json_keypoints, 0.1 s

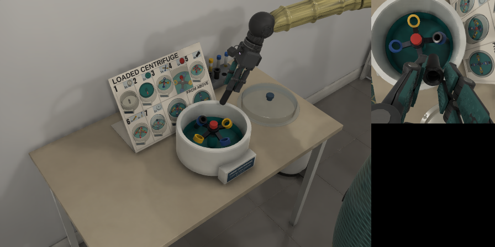R 705 -108 266, 17 32 -93, 77 -64 -8, 27. Base. Camera 102 869 1146, 47 -56 -69, -76 -65 1
{"arm": {"points": [684.7, -147.0, 377.9, 686.7, -93.4, 268.0, 723.1, -123.5, 264.1]}, "base": [0.0, 0.0, 0.000]}

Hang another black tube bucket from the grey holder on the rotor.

{"arm": {"points": [680.8, -111.4, 374.2, 691.0, -60.3, 265.6, 708.2, -70.4, 264.3]}}
